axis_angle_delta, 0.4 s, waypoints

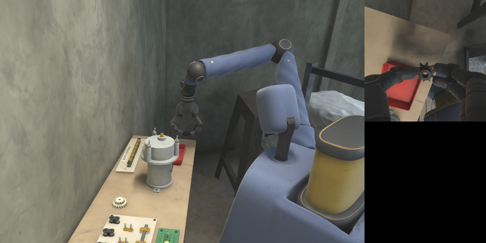R 634 -146 79, 0 0 -100, -59 -81 0, 34, tips 0 -30 159, 15 25 160, -15 26 160. Base. Camera -308 811 695, 66 -65 -38, -69 -72 4

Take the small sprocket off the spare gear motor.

position: 0.6 -0.9 -6.3; rotation: -0.05 0.01 -1.00 3.0; gripper: 1.9; thumb: 0.0 0.4 -0.2; index: 0.0 -0.2 0.0; middle: 0.0 -0.3 0.0
base: 0.0 0.0 0.0
